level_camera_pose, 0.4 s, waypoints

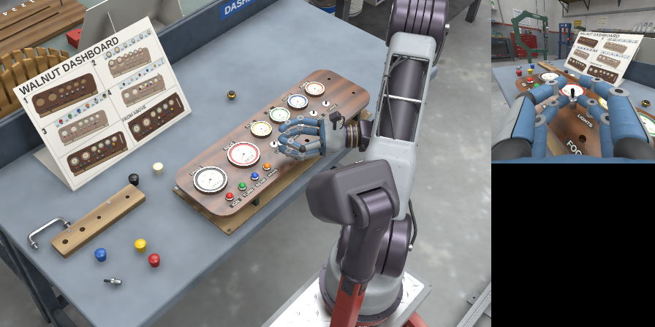R 95 1048 1026, -100 7 2, 1 -13 99, 17, tips 18 -16 147, 18 16 147, -18 13 149, -18 -15 149. Base. Camera 1184, 0 74 67, 100 0 0
R524762507400507502501487599017t500500500i500500500m500500500r500500500 B500500500

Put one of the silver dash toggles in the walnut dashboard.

R531767511403500523523501597017m500485495r500514495
